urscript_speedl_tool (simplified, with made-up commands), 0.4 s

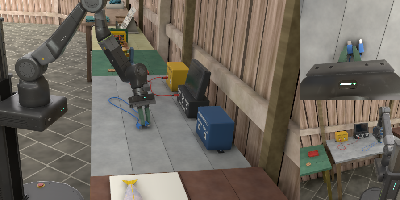R 2 658 1420, 20 90 -38, -89 0 -46, 17. Base. Camera 679, 1 36 93, 100 -3 0

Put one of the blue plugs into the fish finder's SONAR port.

speedl(in_tool([0.044, -0.068, -0.141, 0.28, 0.00, -0.56]), a=5)
rq_move(235)
set_base([0.000, 0.000, 0.000])
